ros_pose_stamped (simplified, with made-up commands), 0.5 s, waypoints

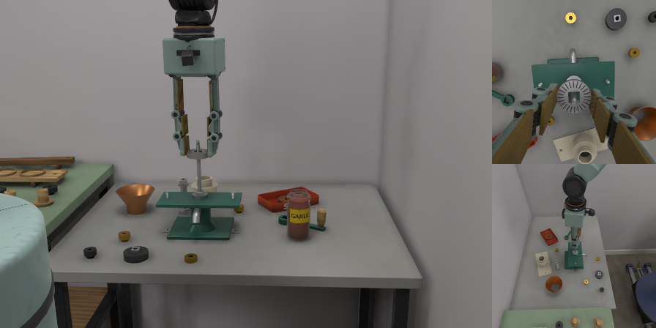R 444 -683 213, 0 0 -100, 83 56 0, 52. Base. Camera -550 45 512, 72 -64 -27, -66 -75 -1
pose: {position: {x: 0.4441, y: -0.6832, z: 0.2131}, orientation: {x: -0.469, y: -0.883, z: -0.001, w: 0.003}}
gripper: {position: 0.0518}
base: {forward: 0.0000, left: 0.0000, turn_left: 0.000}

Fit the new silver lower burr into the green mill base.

pose: {position: {x: 0.4443, y: -0.6836, z: 0.1445}, orientation: {x: -0.469, y: -0.883, z: 0.000, w: 0.000}}
gripper: {position: 0.0424}
